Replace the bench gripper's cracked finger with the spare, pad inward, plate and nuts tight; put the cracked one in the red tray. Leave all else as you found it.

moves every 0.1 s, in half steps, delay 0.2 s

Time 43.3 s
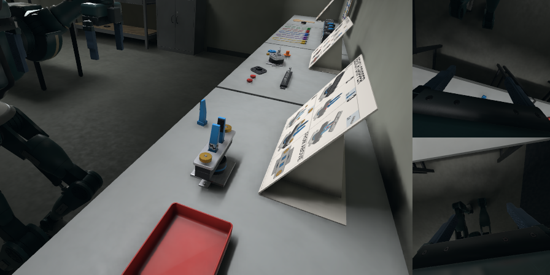C533 R405553365500600501471500404110e347511319 L432559439500600501529499596110e418515512

hold
B503500500
B511501502
B522502503
B533504505
B542505506
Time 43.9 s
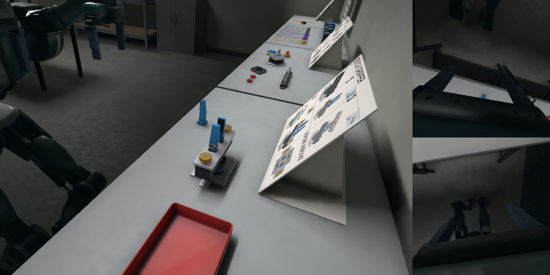C533 R408553365500600501471501404110e349511319 L435558439500600501528499596110e419515512

B550505507
B556506508
B561507509
B563507509
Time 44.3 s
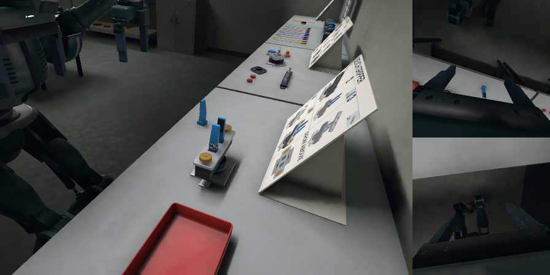C533 R429553363500600501473500404110e368511316 L455559437500600501527499596110e435515510

B565507509
B562506509
B560506509
B555506508
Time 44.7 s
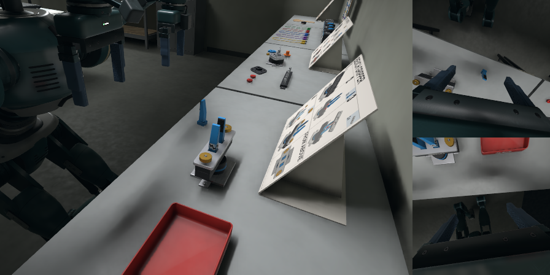C533 R459553360500600501476500403110e400511313 L483559436500600501524499597110e461515508

B550506507
B542505506
B533503505
B523502503
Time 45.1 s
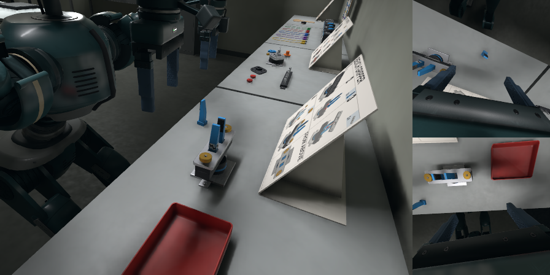C533 R485554359499600501478500402110e428511310 L507559435500600501521499598110e484515507

B512501502
hold
hold
hold
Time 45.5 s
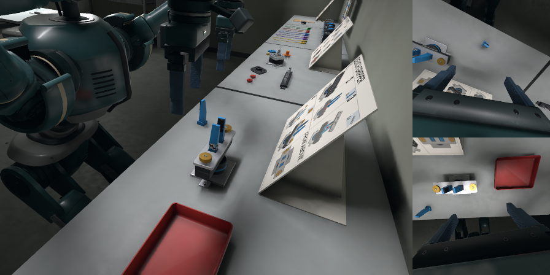C533 R494554359499600501479500402110e440511309 L516559435500600501521499598110e495515506

hold
hold
R497508489500524500460 L503504476500510500460
R494516477498552499460 L507510448498524499460
R491522466499574498460e471502485 L513516420498536499460
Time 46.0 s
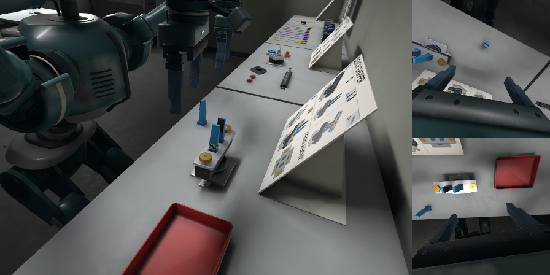C533 R494553359500600501479500402110e440511309 L515559435500600501521499598110e494515506

R488526461501590498460e463504483 L516520403500544500500
R487528459500598500460e463506483 L515522392501548498500
R488530457500598500460e471518477 L514520394501546498460
R487528459501596498500e475528472 L511516418498536499460
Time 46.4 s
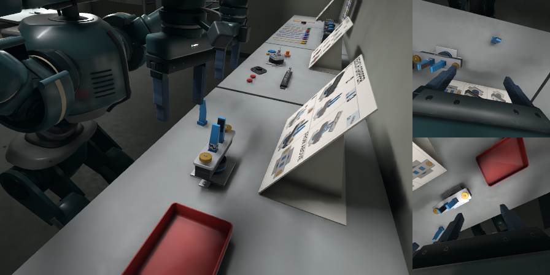C533 R492558353500600500432500426078e434512306 L517562419499600500545500589102e500516492

R486528461500592500500e479532473 L507512446498526499460
R490522470500576500500e486530477 L505506474499514498463
R494516479500554500500 L502500492
R497506489500530500500
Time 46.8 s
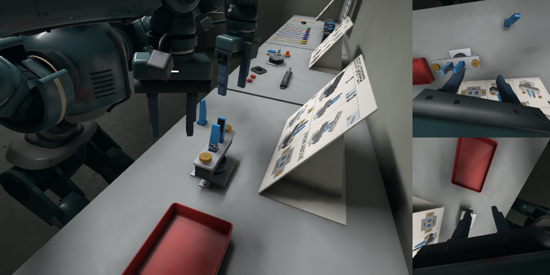C533 R489565343500600500400500491042e428517300 L520566400499600500568500573066e504519474

hold
R500500500
hold
hold
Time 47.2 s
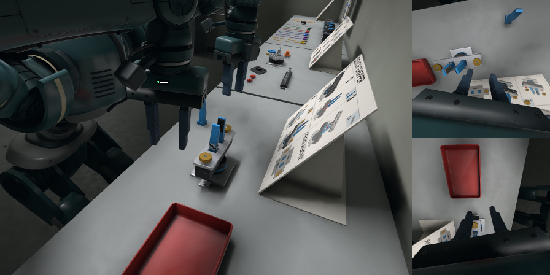C533 R488567340500600500402500518038e427520298 L520566399500600500569500572038e504519473

hold
L496520486500506500500
L491542474500510500500
L493566481502508501500
L498582493
R500500500 L500580500e513530504
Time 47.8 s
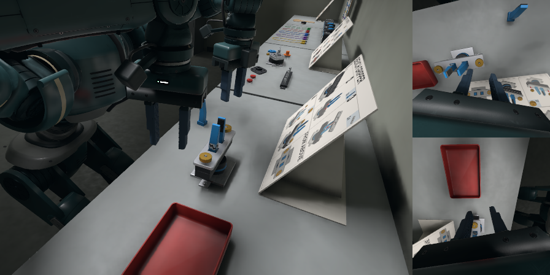C533 R488567340500600500401500517038e427520298 L519570397500600500572500569038e504521471

L502564501e509522505
L500548500e508518502
L500536500e506514502
L502518501
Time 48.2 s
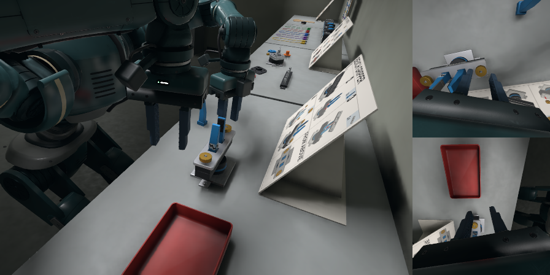C533 R488567340500600500401500517038e427520298 L519587396500600500573500568038e507527470

hold
hold
L500500500500500500462
hold
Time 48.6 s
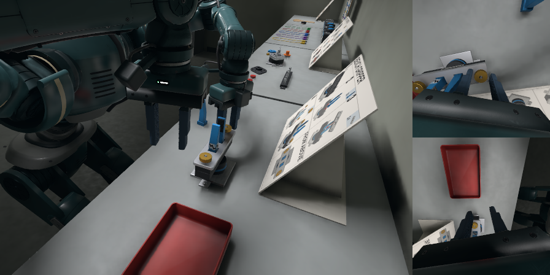C533 R488567340500600500401500517038e427520298 L519592396500600501573500568038e508529470

hold
hold
hold
hold
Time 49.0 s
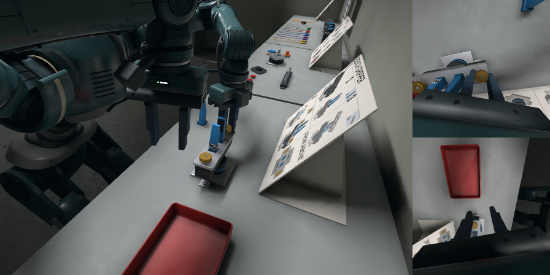C533 R488567340500600500401500517038e427520298 L518592396500600500573500568027e508529470

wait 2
L501498502500450500500
L499498502500400500500
L500498500498384499500e488474497
L500498500498384499500
L500498500498384499500
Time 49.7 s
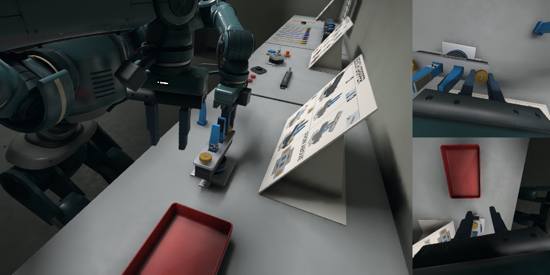C533 R488567340500600500401500517038e427520298 L518592396500600501533500594027e508528470

L498498499498382501500e487474494
L499498498498384501500
L499498498498384499500
L499498496498384499500e482470489
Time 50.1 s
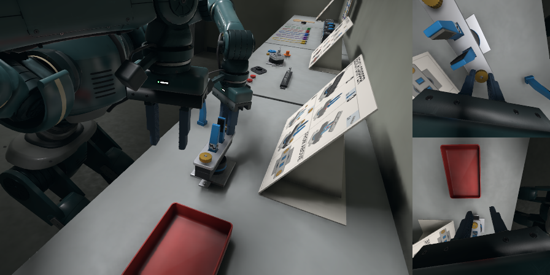C533 R488567340500600500401500517038e427520298 L518592396500600501446499584027e505522469

L499498496498384499500
L499498496498386499500
L502498494498386499500e475470484
L502498494498382499500
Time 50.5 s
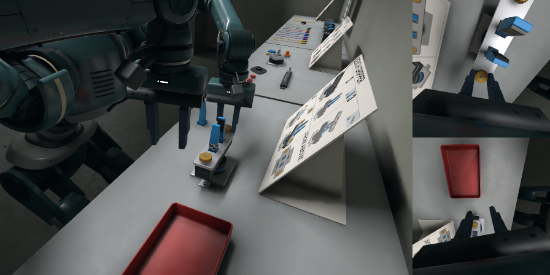C533 R488567341500600500401500517038e427520298 L518592397500600501401499511027e501516467

L502496494498382499500
L502496494498384499500
L502496494498384499500e468468474
L502496494498384499500
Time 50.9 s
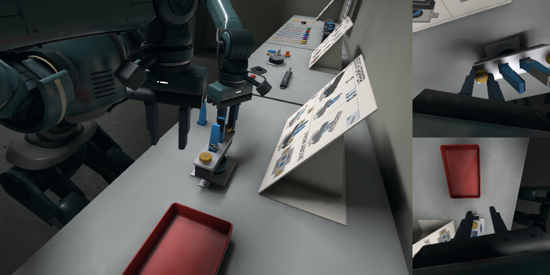C533 R488567340500600500401500517038e427520298 L518592397499600501429500429027e496510464

L504496495498384499500e475480480
L504496495498384499500e486490490
L503496497498382499500e495496496
L503496497498382499500e498498499
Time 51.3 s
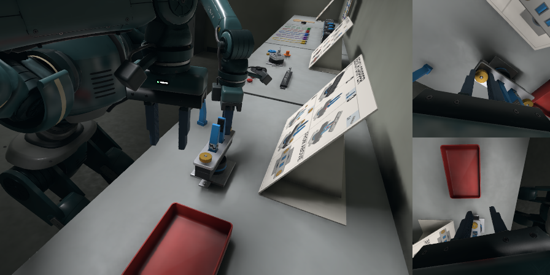C533 R488567340500600500401500517038e427520298 L518592396499600501510501401027e490504459

L503496497498382499500e501500502
L503496497498384499500e500498500
L502496499498394499510
L501496498498432499508
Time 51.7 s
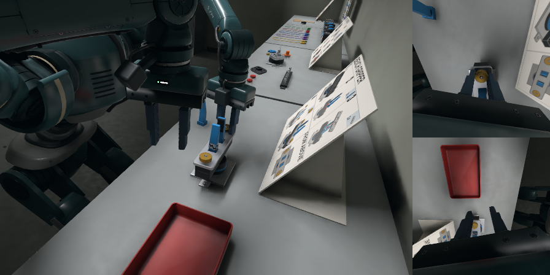C533 R488567340500600500401500517038e427520298 L518592396500600501584501446027e489504458

hold
hold
L500500500500508500500
L500500500500550500500e524518519
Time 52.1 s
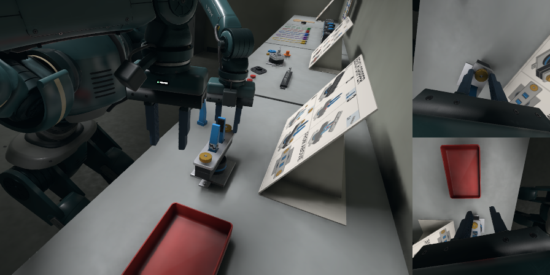C533 R488567340500600500401500517038e427520298 L518591396500600500599500485035e487502456

L500502500502594501500e546536536
L501502502502612499500
L502500501501616498500
L500500500500616500500
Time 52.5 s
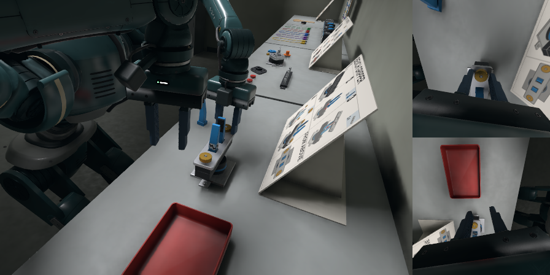C533 R488567340500600500401500517038e427520298 L518591396500600500580500440035e492506460

L499500502500616500500
L499500502500614500500
L500502500501614498500
L502502501501616498500e516524509
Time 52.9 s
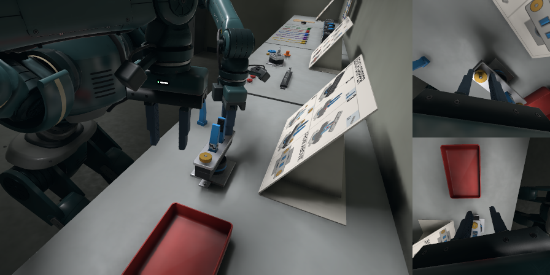C533 R488567340500600500401500517038e427520298 L518591396500600500503500400035e499513466

L500500500500618500500
L500500500500616500500
L500502500500616500500
L500500500502616499500
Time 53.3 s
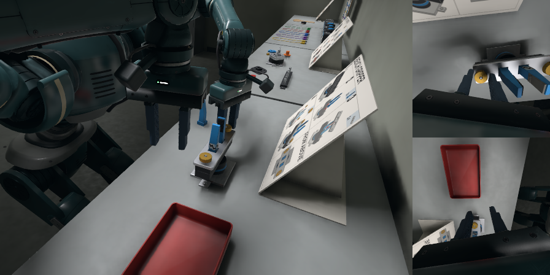C533 R488567340500600500401500517038e427520298 L518591396500600500424500435035e503519468

L500500500501616498500e510518503
L500500500500618500500
L500502500500614500500
L500502500500614500500
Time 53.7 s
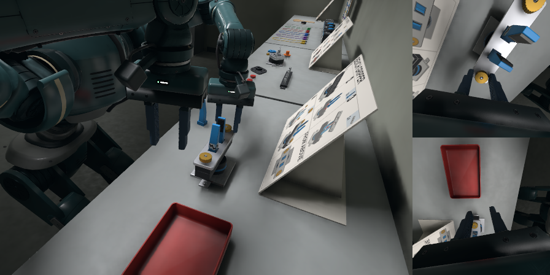C533 R488567340500600500401500517038e427520298 L518591396500600500402500520035e506525470

L499500502502616501500
L499500502502616501500e506516502
L500500500500616500500
L500500500500616500500
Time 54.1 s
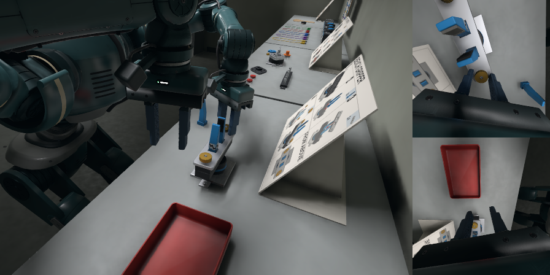C533 R488567340500600500401500517038e427520298 L518591396500600500454500589035e509531471

L500500500501608498465
L500500500500568500500
L500500500
L500500500500502500500
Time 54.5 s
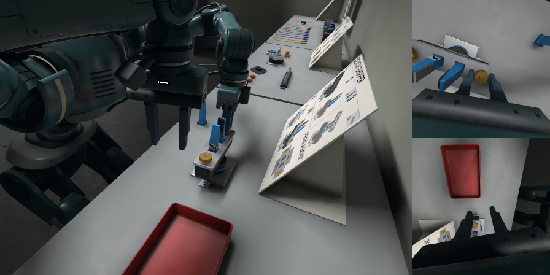C533 R488567340500600500401500517038e427520298 L518591396500600500533500594029e510535471

L500500500500492500500
L500500500500450500500e496488499
L500500500500406500500
L500500500500388500500
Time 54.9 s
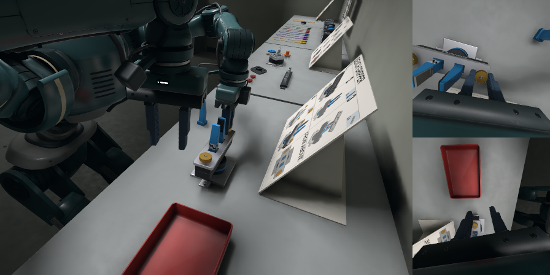C533 R488567340500600500401500517038e427520298 L518591396500600500529500596027e510535471

L500500500500382500500e492478498
L500500500500382500500
L501500498500384500500
L501500498500384500500e489476495
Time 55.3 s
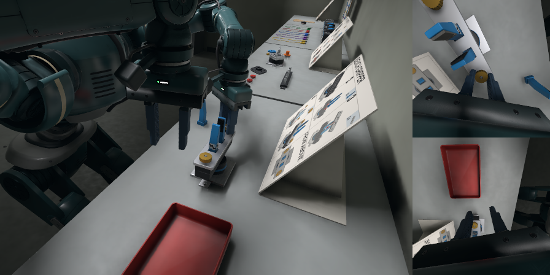C533 R488567340500600500401500517038e427520298 L518591396500600500447500585027e509531471

L501500498498382499500
L501500498498384499500
L501500498498384499500e487474494
L501500498498384499500
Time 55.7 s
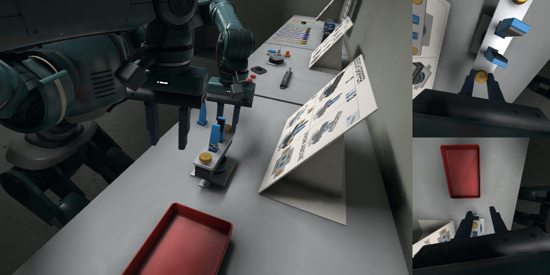C533 R488567340500600500401500517038e427520298 L518591396500600500401500511027e507526470

L501500496498384499500
L501498496500384500500
L501498496498384499500e481468488
L501498496498386499500
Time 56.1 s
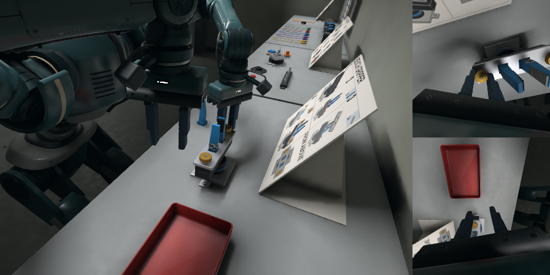C533 R488567341500600500401500517038e427520298 L518591396500600501429500429027e504521469

L501498496498384499500
L501498496498384499500
L501498496498384501500e474468482
L501498496498382501500
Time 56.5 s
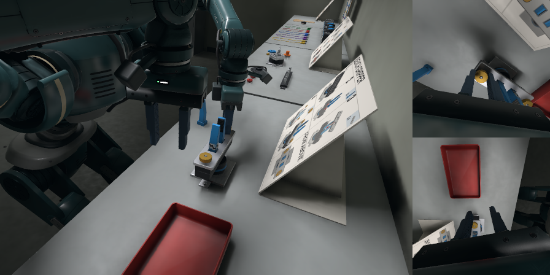C533 R488567340500600500401500517038e427520298 L518591396500600501510501401027e500514466

L501498496498384499500
L501498496498384499500
L501498496498392499500
L501498496498434499500
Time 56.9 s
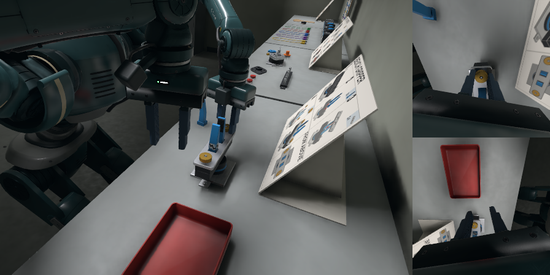C533 R488567340500600500401500517038e427520298 L518591396499600500585501447027e494508462

hold
hold
L501498498500500500500
hold
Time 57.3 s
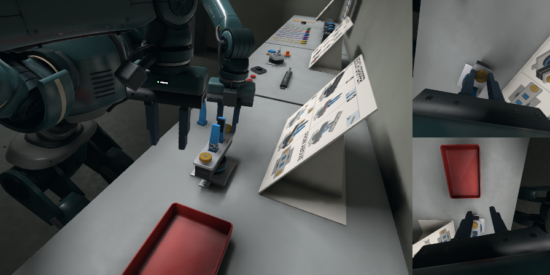C533 R488567340500600500401500517038e427520298 L518591396499600500599501485027e490505459

hold
L501498498500502500510
L501498498500502500508
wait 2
L498500499500508500500
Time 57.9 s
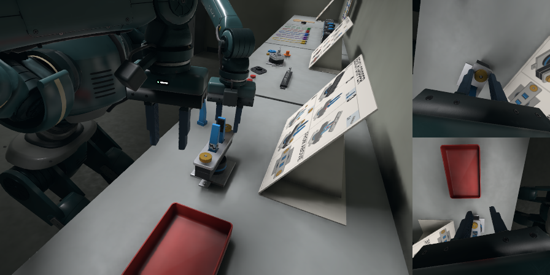C533 R488567340500600500401500517038e427520298 L518591396500600500599500485035e490505459

L500500500500550500500
L500500500501594498500
L502500501501614498500
L499500502500614500500
